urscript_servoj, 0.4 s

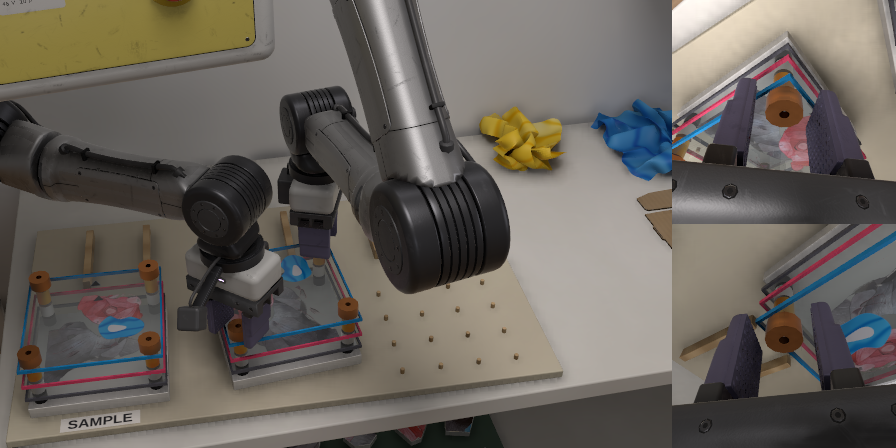R joints -49 2 1 133 2 -84 120, 95 -244 904, 0 0 -100, -87 49 0, 38. L joints 27 -11 -127 104 27 -95 -96, -29 -106 905, 0 0 -100, 76 65 0, 38. Torso joints 634. Base. Camera -801 46 1628, 76 -26 -60, -33 -94 0
servoj([-0.8637, 0.0411, 0.0097, 2.3214, 0.0364, -1.4603, 2.1020]) # right
rq_move(152) # right
servoj([0.4639, -0.1858, -2.2096, 1.8154, 0.4759, -1.6563, -1.6710]) # left
rq_move(151) # left
set_torso([0.634])
set_base([0.000, 0.000, 0.0000])

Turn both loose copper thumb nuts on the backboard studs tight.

servoj([-0.9098, 0.0614, 0.0592, 2.4162, 0.0864, -1.5107, 2.0879]) # right
rq_move(92) # right
servoj([0.4999, -0.1661, -2.1845, 1.9365, 0.5015, -1.7367, -1.6425]) # left
rq_move(91) # left
set_base([0.000, 0.000, 0.0001])
